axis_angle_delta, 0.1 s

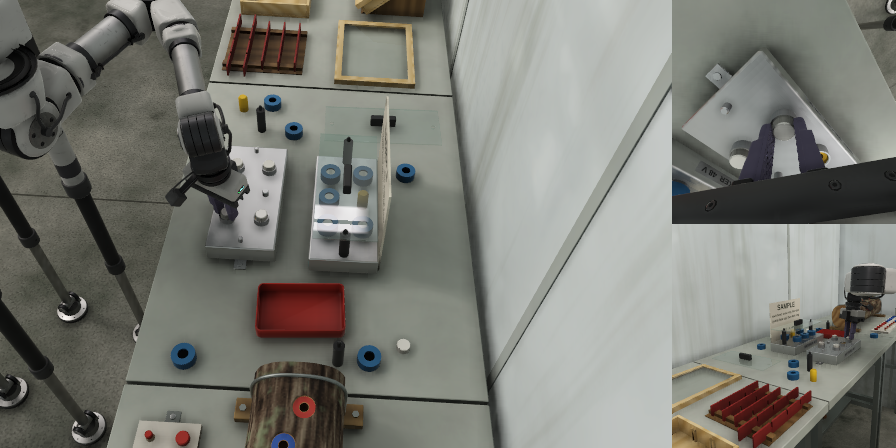R 537 111 67, 2 12 -99, -98 17 0, 23. Base. Camera 956 -529 968, -18 60 -78, 94 33 4

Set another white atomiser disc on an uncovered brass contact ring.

position: 0.0 0.0 0.0; gripper: 3.8
base: 0.0 0.0 0.0
